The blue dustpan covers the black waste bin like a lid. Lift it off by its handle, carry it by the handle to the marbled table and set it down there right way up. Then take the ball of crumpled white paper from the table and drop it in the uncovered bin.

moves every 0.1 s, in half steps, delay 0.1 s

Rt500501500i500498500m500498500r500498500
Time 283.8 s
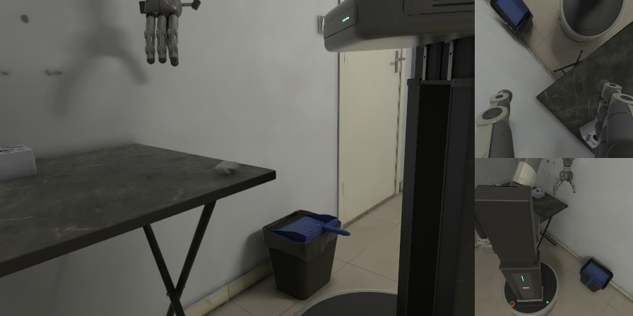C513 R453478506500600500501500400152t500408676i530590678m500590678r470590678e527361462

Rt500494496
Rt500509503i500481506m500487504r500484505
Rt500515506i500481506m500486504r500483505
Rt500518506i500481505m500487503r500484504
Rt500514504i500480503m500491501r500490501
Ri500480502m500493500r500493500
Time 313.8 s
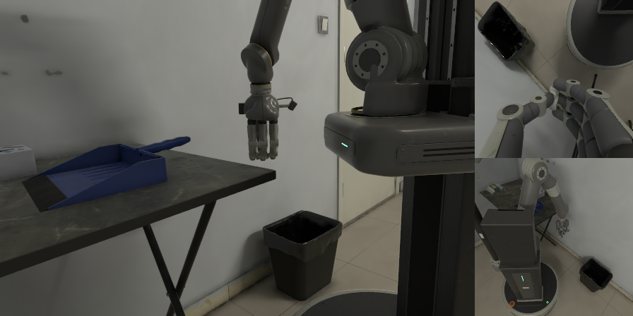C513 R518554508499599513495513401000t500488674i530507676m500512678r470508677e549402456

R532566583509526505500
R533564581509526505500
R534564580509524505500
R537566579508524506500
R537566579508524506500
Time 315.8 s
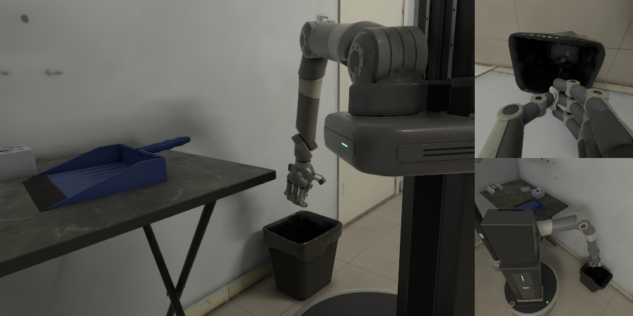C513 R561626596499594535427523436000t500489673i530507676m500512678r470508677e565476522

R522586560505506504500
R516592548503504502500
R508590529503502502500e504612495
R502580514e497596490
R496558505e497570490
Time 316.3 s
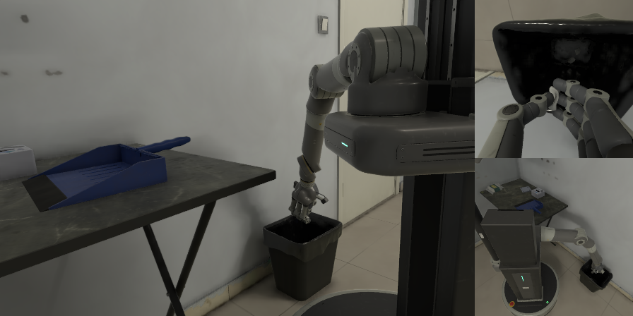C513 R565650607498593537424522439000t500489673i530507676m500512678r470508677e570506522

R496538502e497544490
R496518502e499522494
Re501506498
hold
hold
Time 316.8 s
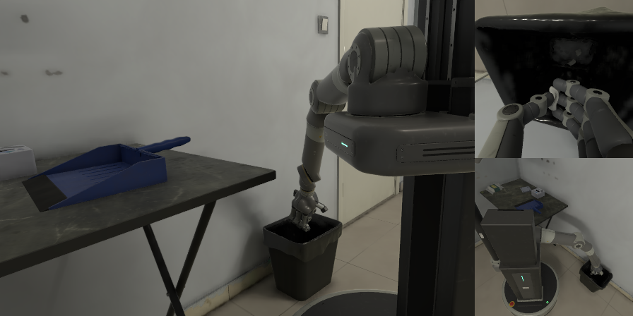C513 R565655607498593538424523439000t500489673i530507676m500512678r470508677e569513521

Rt500504499
Rt500495501i500508502m500504500r500508501
Rt500479503i500522503m500519501r500522502
Rt500468503i500533502m500525501r500525502
Rt500471501m500522500r500527500
Ri500518499m500517499r500518499
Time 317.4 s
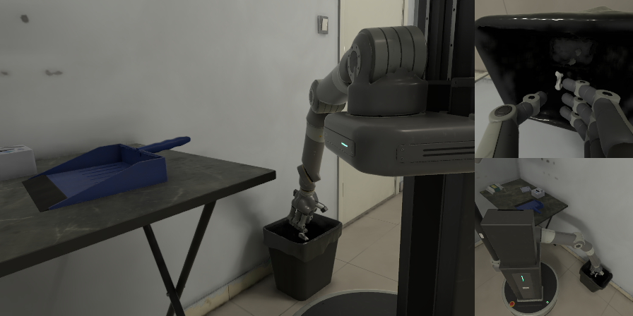C513 R565655607498593538424523439045t500465676i530534679m500533679r470531679e569513521

Rr500511499
Rt500496500m500506500r500505500
hold
hold
hold
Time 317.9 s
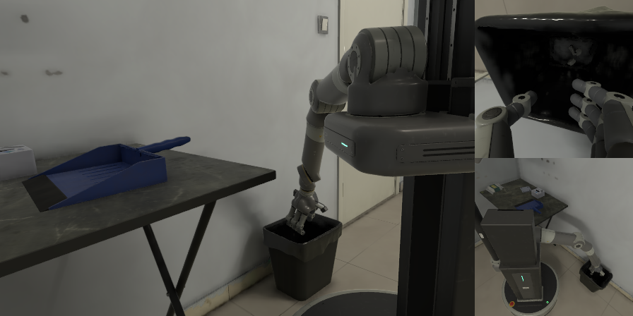C513 R565655607498593538424523439064t500455676i530542678m500542678r470542678e569513521

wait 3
R500498500
R501486498
R502470497
R505448494
R506430492
R509410492
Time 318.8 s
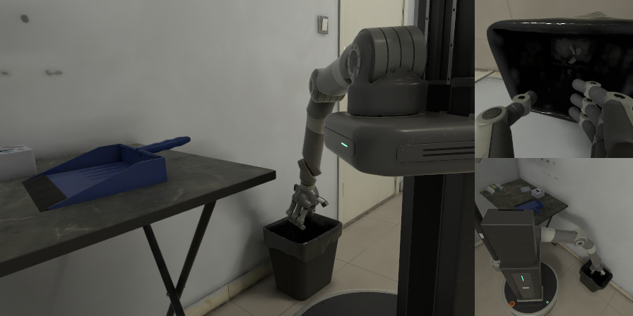C513 R566644606498592538424523439064t500455676i530542678m500542678r470542678e570499523

R510402490
R510408490
R507424491
R505446494
R505464496
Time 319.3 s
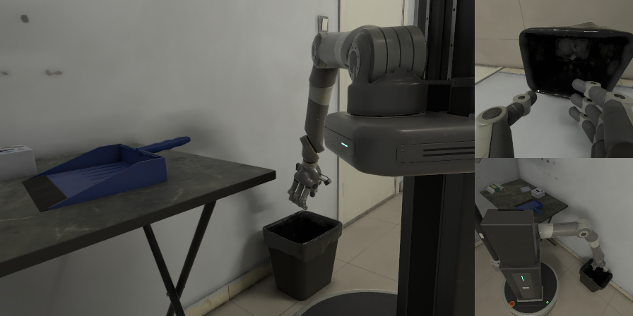C513 R568622604498592538424523439064t500455676i530542678m500542678r470542678e572476523

R504484498
hold
R498500499
hold
hold
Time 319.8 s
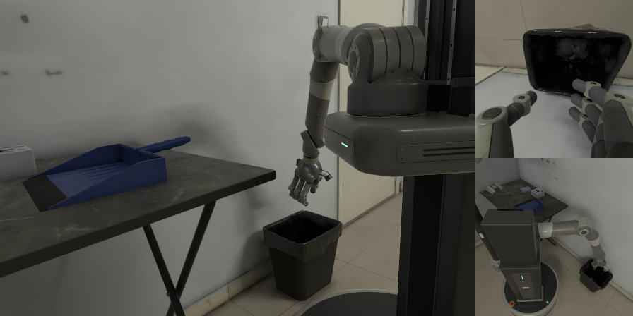C513 R568620603498593538424523439064t500455676i530542678m500542678r470542678e572474522

hold
hold
hold
hold
hold
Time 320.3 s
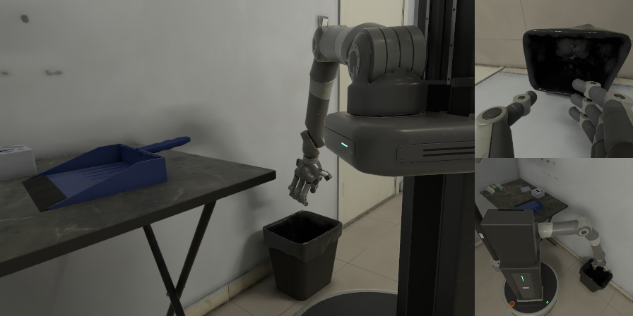C513 R568620603498593538424523439064t500455676i530542678m500542678r470542678e572474522

done
